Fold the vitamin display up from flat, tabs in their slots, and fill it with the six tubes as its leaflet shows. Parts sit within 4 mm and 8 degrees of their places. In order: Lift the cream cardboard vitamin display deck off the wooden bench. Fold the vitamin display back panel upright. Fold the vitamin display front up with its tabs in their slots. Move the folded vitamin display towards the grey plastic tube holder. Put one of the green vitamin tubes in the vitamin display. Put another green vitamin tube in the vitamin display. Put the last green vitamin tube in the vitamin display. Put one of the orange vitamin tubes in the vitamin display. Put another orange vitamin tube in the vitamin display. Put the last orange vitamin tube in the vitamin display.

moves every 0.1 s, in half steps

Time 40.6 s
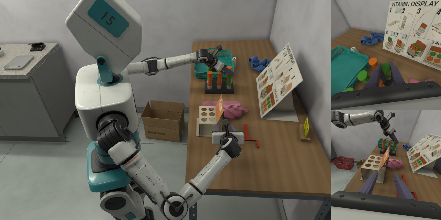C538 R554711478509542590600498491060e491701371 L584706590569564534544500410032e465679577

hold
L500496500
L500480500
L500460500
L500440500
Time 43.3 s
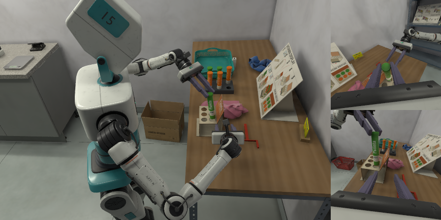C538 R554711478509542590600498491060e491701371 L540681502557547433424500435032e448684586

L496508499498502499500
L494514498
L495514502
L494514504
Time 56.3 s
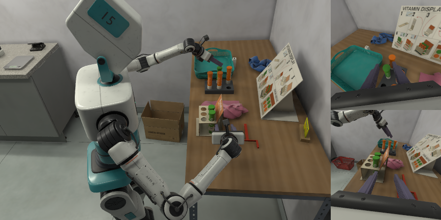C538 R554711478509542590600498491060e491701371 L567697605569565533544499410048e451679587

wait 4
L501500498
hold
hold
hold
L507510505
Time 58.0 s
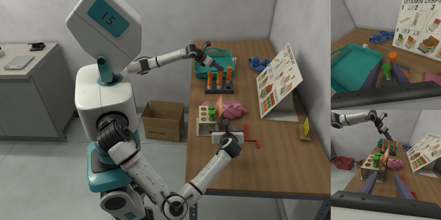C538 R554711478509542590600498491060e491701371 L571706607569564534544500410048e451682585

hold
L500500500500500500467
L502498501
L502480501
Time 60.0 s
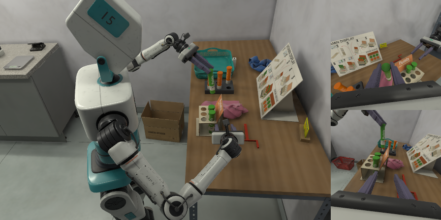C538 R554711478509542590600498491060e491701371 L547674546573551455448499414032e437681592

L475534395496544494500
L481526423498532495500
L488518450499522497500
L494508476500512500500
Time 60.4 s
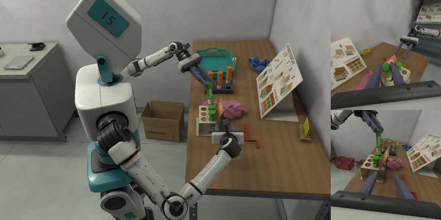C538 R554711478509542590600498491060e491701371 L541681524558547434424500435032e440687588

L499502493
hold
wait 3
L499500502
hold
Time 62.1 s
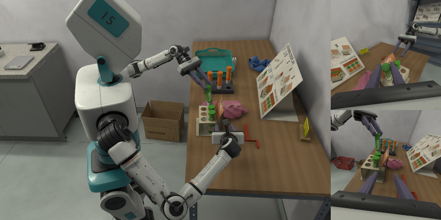C538 R554711478509542590600498491060e491701371 L541685524557547432423501436032e438688588

L512524487508500507500
L519534480516500513500
L520550476519500516500
L517560479519500516500
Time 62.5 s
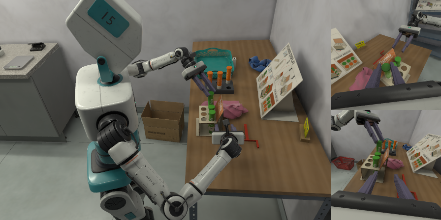C538 R554711478509542590600498491060e491701371 L545695519551560439423501436032e446687585

L511562489513500512500
L504556495
L500542500
L500522500500500500510
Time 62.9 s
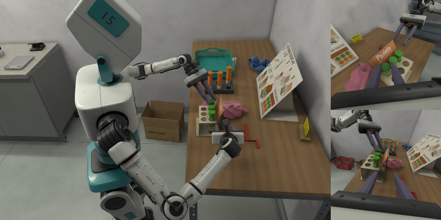C538 R554711478509542590600498491060e491701371 L546705518549564441423500436032e447689583

L500510500502500501509
hold
hold
hold
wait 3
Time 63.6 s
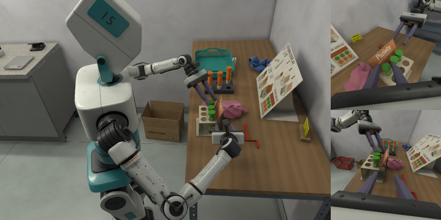C538 R554711478509542590600498491060e491701371 L546706518549565442423501436041e447690583

L497484503
L494468510500498500507e500494504
L494456526500490500500
L497454544500480500500
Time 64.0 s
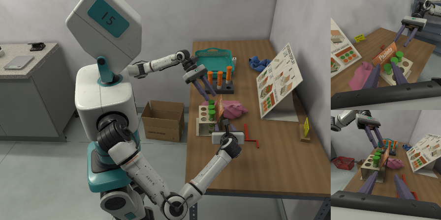C538 R554711478509542590600498491060e491702371 L545699522552565444427501432041e447688584

L505470569498468499500
L511492586498456499500
L512500593500450500500
L511500595500448500500
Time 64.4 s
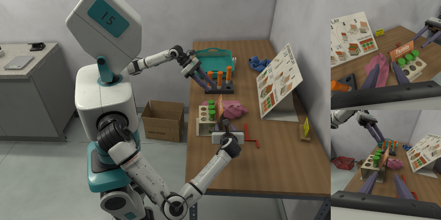C538 R554711478509542590600498491060e491701371 L547696541568564465454500411048e439685590

L511500595500448500500
L511502597500450500500
L509500596500450500500
L507500595500448500500
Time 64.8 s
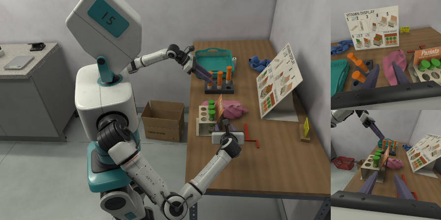C538 R554711478509542590600498491060e491701371 L549696563576564493491499400048e434683592

L507500595502448501500
L507502595502448501500
L504502592500450500500
L502500587500454500500
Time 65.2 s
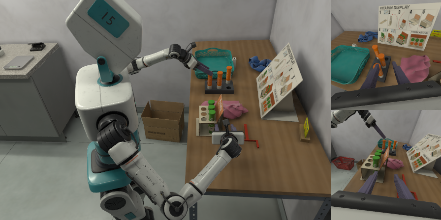C538 R554711478509542590600498491060e491701371 L550697581574565519525499403048e436684591

L501498567501464498500
L502500544500476500500
L500502522502488501500
hold
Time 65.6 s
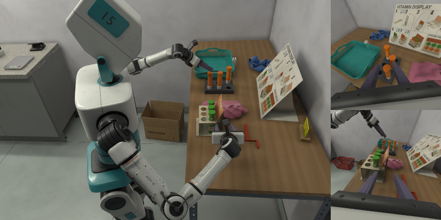C538 R554711478509542590600498491060e491701371 L551697592569564533544500410048e439684590

hold
L500500500500500500500
L502502501
L507510503
L512520503
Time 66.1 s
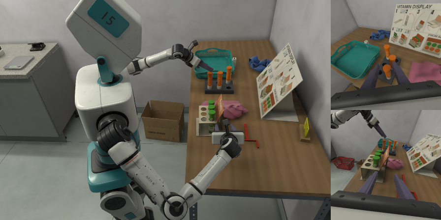C538 R554711478509542590600498491060e491701371 L551697592569564533544500410048e439685589

L513530505
L513532505
L509530504
L506524502500500500460
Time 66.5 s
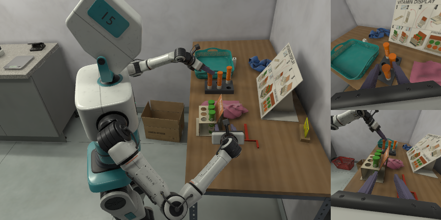C538 R554711478509542590600498491060e491701371 L554704593569564533544500410048e439687588

L502514501500500500460
L500504500500500500460
L500500500500500500460
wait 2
L500496500
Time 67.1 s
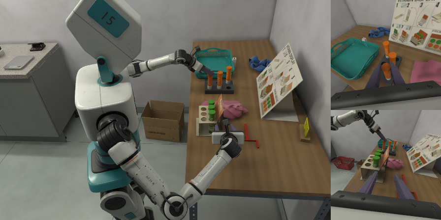C538 R554711478509542590600498491060e491701371 L554706593569564533544500410032e439687588

L500482500
L500462500
L500442500
L498428495500502500500
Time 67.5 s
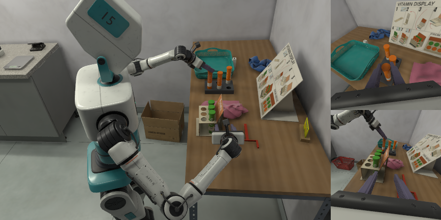C538 R554711478509542590600498491060e491701371 L554700593569564533544500410032e441685589

L491416473499514497500
L484412448500526496500
L475432423499540493500
L470454402499550493500
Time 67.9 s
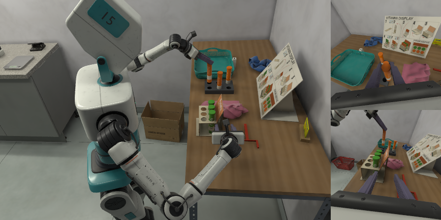C538 R554711478509542590600498491060e491701371 L551681583576562519526498403032e440679592

L464472386499554493500e461504510
L460482379497554492500
L459492376497554492500
L456496373497554492500
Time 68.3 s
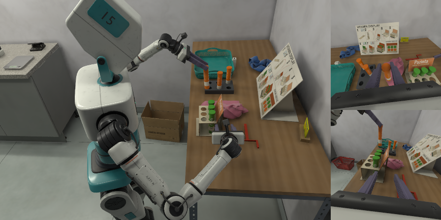C538 R554711478509542590600498491060e491701371 L542676557581557486486497401032e432680594

L455498370497554492500
L455502370497554490500
L460506368497554490500
L469510369497552492500
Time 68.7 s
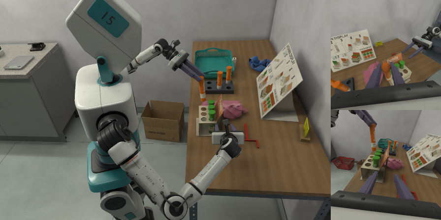C538 R554711478509542590600498491060e491701371 L532676528572552454448498415032e431684592

L481518380497546492500
L493522398497536492500
L499518426498526495500
L500512452499516497500
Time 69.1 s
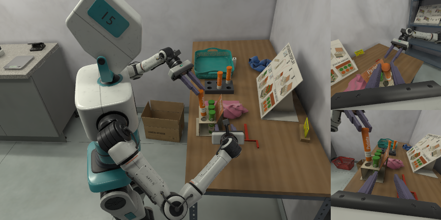C538 R554711478509542590600498491060e491701371 L530680506559547434426500433032e439691586

L500506478
L500502496500502500500
hold
L500500500
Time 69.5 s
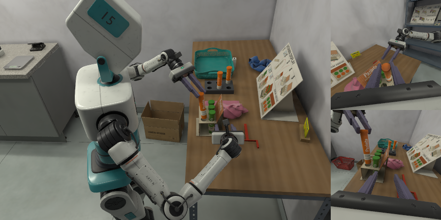C538 R554711478509542590600498491060e491701371 L529681503557547432423500436032e441691585

hold
L500508500
L497516501498502499500
L496516505
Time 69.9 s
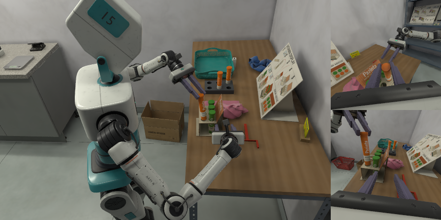C538 R554711478509542590600498491060e491701371 L529683503556546432423500436032e439692585

L495512507
L497512503
L501514498502500501500
L511524489510500508500
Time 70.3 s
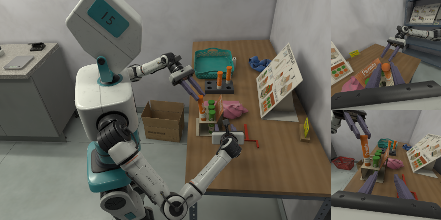C538 R554711478509542590600498491060e491701371 L529687503556547432423500436032e437693585

L519536480516500513500
L520550476519500516500
L517560479519500516500
L511562489513500510500
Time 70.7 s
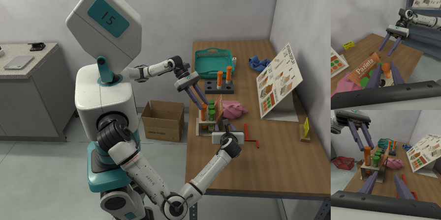C538 R554711478509542590600498491060e491701371 L533697499550562439423500437032e448692580

L503556497507500505500
L500540500
L500524500500500500510
L500510500500500500509
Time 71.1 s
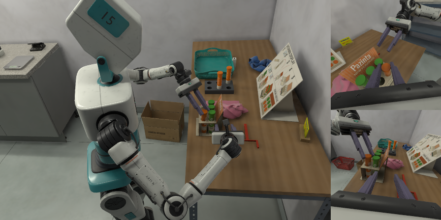C538 R554711478509542590600498491060e491701371 L534705498549564440423500437032e447695579

hold
hold
hold
hold
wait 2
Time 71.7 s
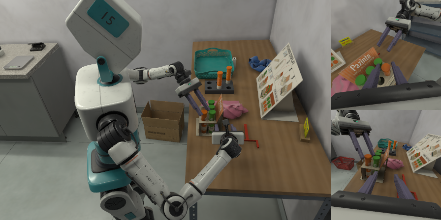C538 R554711478509542590600498491060e491701371 L533706498549564440423500437041e447695579

L496488505
L495470513499498502507
L501454530500490500500
L510454551500482500500
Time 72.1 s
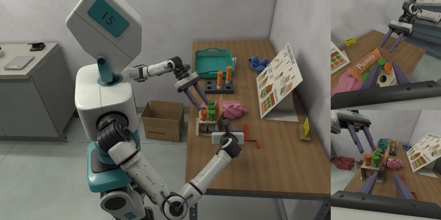C538 R554711478509542590600498491060e491701371 L533698503552564443426500433048e447692581

L527472582500466500500
L545490608500454500500
L550500621500448500500e475496514
L551502626500446500500
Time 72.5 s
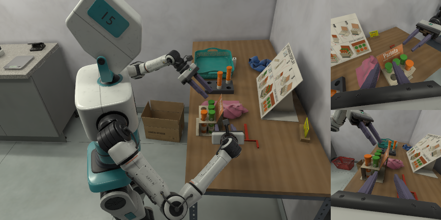C538 R554711478509542590600498491060e491701371 L542696524566564461449499414048e442689586

L549500625500446500500
L549500625501446498500
L547500624503446499500
L544500626502446501500
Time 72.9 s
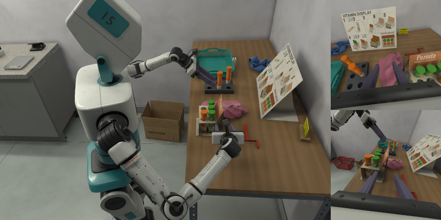C538 R554711478509542590600498491060e491701371 L554696555576564494493499400048e441688587

L544500626500446500500
L541500624500446500500
L537500612503450499500
L532500597503456499500
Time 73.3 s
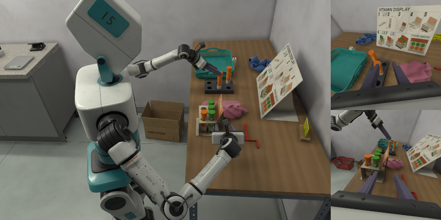C538 R554711478509542590600498491060e491701371 L562696579574565520527499404048e448687584

L523500572502468501500
L514500545502480501500
L507500520501490498500
L502500505
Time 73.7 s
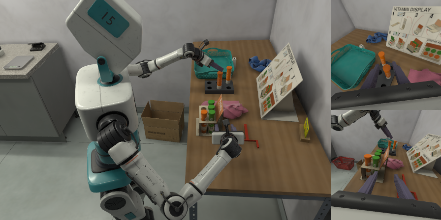C538 R554711478509542590600498491060e491701371 L566696590569564533544499410048e453686582

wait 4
L501500498
hold
hold
hold
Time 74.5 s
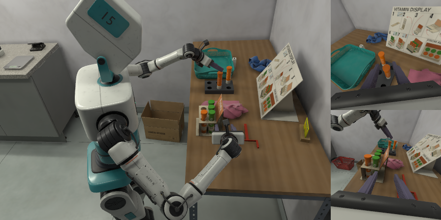C538 R554711478509542590600498491060e491701371 L566696590569564533544500410048e453686582

L507510503
L513522505501498503500
L513530505
L512532507
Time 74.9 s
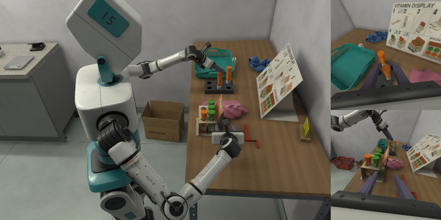C538 R554711478509542590600498491060e491701371 L568700591568565534544500410048e454687581

L507532505
L504524501500500500460
L502512501500500500460
L500504500500500500460
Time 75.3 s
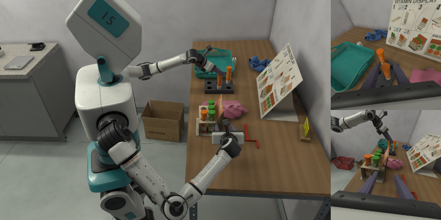C538 R554711478509542590600498491060e491701371 L569706591568565534544500410037e454688580

hold
L500500500500500500490
L500500500500500500490
L500498500500500500490
L500482500
L500462500
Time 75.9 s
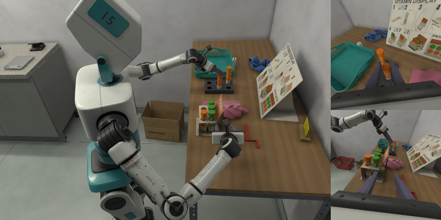C538 R554711478509542590600498491060e491701371 L569705591568565534544500410032e454688580

L500442500
L499428497501502498500
L489416478499514497500
L479414457498528495500
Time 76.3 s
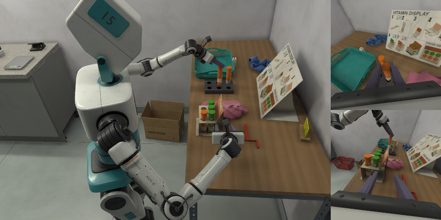C538 R554711478509542590600498491060e491701371 L568689589570564531540500408032e456682582

L464432434498540495500
L454456417499548493500e454504524
L447474406499552493500e445514523
L443486400499554493500e444512521
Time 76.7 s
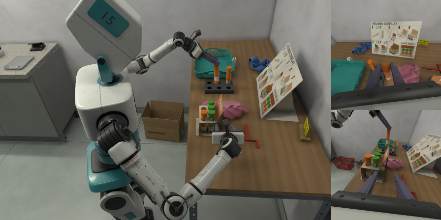C538 R554711478509542590600498491060e491702371 L558678572580560504507498400032e447682588

L438492396497556492500e444512516
L437496393497556492500
L436500390497554492500
L434502390496554494500
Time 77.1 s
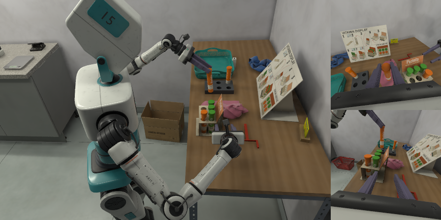C538 R554711478509542590600498491060e491701371 L544677549578555471467497406032e436685591

L437504389497554492500
L442506386497554492500
L460512391497548492500
L477518402497540492500
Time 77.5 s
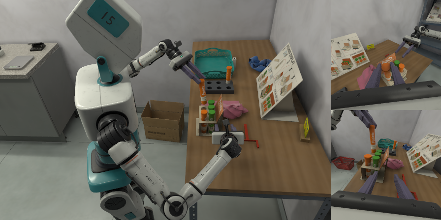C538 R554711478509542590600498491060e491701371 L532678525564550442433498425032e434689589

L489518425496528494500
L497514454497518497500
L500506478
L500500494501502498500
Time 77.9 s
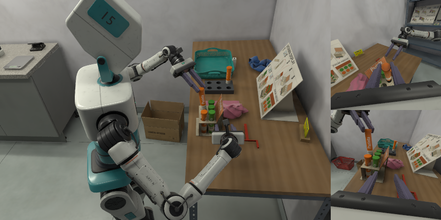C538 R554711478509542590600498491060e491701371 L531681514556547432423499436032e438692585

Le502506494
hold
hold
L497510503
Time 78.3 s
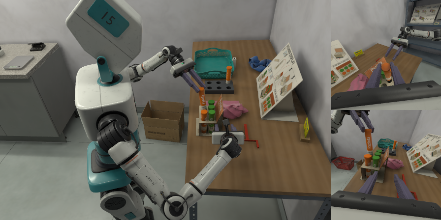C538 R554711478509542590600498491060e491701371 L531681513556547432423500437032e438693584

L494518504499498502500
L493516506
L495512507
L499512504
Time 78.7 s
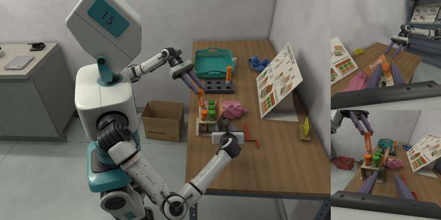C538 R554711478509542590600498491060e491701371 L530684515556547432423499436032e435694585

L501516498502500501500
L509526488508500507500
L519536480516500513500
L520550478521500517500
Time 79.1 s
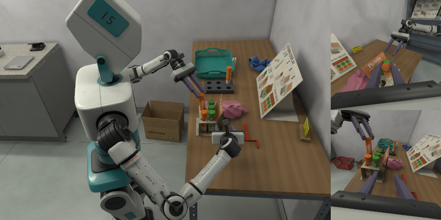C538 R554711478509542590600498491060e491701371 L531689513554552434423499436032e439694583

L516560481519500516500
L511562489513500512500
L504556495
L498540499
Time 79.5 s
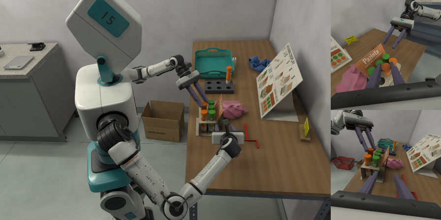C538 R554711478509542590600498491060e491701371 L534702509548565441423499436032e444695581

L500522500500500500510
L500510500500500500509
hold
hold
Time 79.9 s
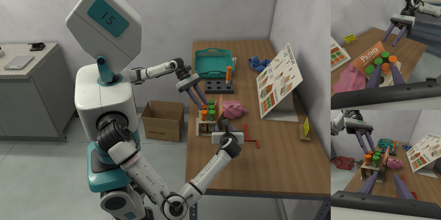C538 R554711478509542590600498491060e491701371 L534706509549564441423499436038e442696581

hold
hold
hold
hold
L497486503
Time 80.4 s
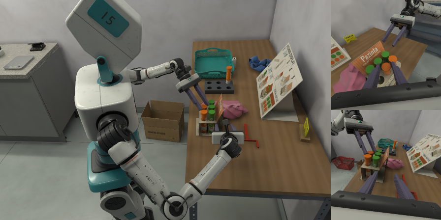C538 R554711478509542590600498491060e491701371 L534706509549564441423499436041e442696581

L496468511502498501507
L502454527502494501500
L511454543500486500500
L532472571500472500500
